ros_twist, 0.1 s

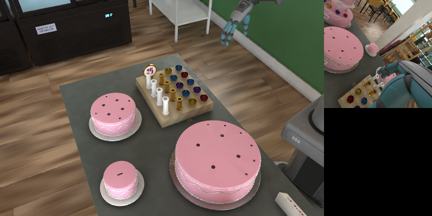R 194 -353 1078, 0 0 -100, 100 0 0, 81, tips 13 -10 103, 20 89 104, 5 90 105. Base. Camera 885 158 1571, -42 -57 -70, -79 61 -2

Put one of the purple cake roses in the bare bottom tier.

twist: {linear: {x: 0.004, y: -0.003, z: -0.011}, angular: {x: 0.00, y: 0.00, z: 0.00}}
gripper: {position: 0.081}
thumb: {thumb_x: 0.000, thumb_y: 0.000, thumb_z: 0.000}
index: {index_x: 0.000, index_y: 0.000, index_z: 0.000}
middle: {middle_x: 0.000, middle_y: 0.000, middle_z: 0.000}
cmd_vel: {linear: {x: 0.000, y: 0.000}, angular: {z: 0.00}}
